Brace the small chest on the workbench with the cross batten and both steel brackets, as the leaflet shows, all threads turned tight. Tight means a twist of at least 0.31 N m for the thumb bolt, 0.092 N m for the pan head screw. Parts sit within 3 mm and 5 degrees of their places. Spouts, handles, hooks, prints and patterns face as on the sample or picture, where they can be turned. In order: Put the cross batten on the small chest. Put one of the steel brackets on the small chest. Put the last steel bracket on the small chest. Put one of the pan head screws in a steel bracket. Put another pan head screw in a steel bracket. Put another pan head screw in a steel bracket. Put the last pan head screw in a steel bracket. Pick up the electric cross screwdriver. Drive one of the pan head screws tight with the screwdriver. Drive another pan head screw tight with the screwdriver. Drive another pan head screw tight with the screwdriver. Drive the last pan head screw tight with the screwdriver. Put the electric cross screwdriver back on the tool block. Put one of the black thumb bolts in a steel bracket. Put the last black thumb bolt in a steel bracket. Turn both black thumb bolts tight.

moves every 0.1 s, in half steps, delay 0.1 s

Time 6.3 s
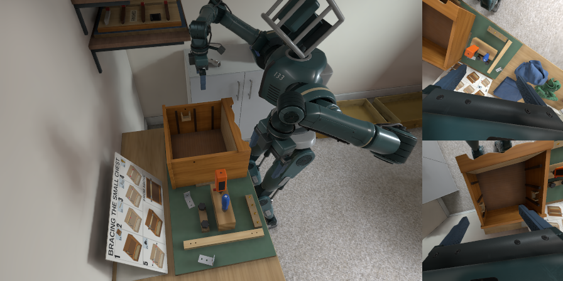C548 R489660478500600499517499401110e504618551 L538655365485599506547512412110e616625357

L513538461508496503500e516548488
L510540467508496501500e508554485
L506544472508498499500e502552486
L501546478508502499500e500550488
L496544483506504501500e492550487
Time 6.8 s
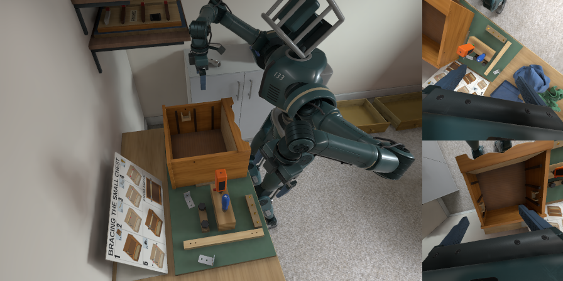C548 R489660478500600499517499401110e504618551 L541665357484598513549520415110e620638354

L492542487506506501500e491544489
L489542491504508499500e483542488
L485542494502510496500e479538487
L482538498500510498500e477530489
L480534499500510498500e477526489
